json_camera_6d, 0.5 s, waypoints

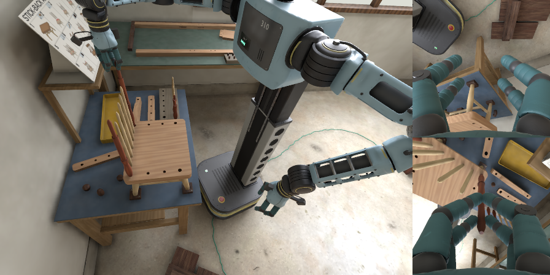R -344 -259 745, -9 63 77, -64 -63 44, 0, tips 19 -5 130, 19 8 130, -19 12 132, -19 -12 131. L 215 243 773, -28 55 79, -33 71 -62, 50, tips 19 33 131, 19 -33 131, -19 -33 131, -19 33 131. Base. Camera 1595, 9 -63 -77
{"right": {"position": [-0.344, -0.259, 0.745], "rotation": [-0.761, 0.459, -0.458, -0.643, -0.628, 0.438], "gripper": 0.000, "thumb": [0.019, -0.005, 0.130], "index": [0.019, 0.008, 0.130], "middle": [-0.019, 0.012, 0.132], "ring": [-0.019, -0.012, 0.131]}, "left": {"position": [0.215, 0.243, 0.773], "rotation": [0.900, 0.435, 0.016, -0.333, 0.713, -0.616], "gripper": 0.050, "thumb": [0.019, 0.033, 0.131], "index": [0.019, -0.033, 0.131], "middle": [-0.019, -0.033, 0.131], "ring": [-0.019, 0.033, 0.131]}, "base": [0.000, 0.000, 0.000]}

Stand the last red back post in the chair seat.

{"right": {"position": [-0.345, -0.256, 0.749], "rotation": [-0.762, 0.459, -0.458, -0.642, -0.629, 0.439], "gripper": 0.000, "thumb": [0.019, -0.002, 0.129], "index": [0.019, 0.004, 0.129], "middle": [-0.019, 0.006, 0.129], "ring": [-0.019, -0.006, 0.129]}, "left": {"position": [0.215, 0.243, 0.773], "rotation": [0.901, 0.434, 0.016, -0.333, 0.714, -0.616], "gripper": 0.049, "thumb": [0.019, 0.033, 0.131], "index": [0.019, -0.033, 0.131], "middle": [-0.019, -0.033, 0.131], "ring": [-0.019, 0.033, 0.131]}, "base": [0.000, 0.000, 0.000]}
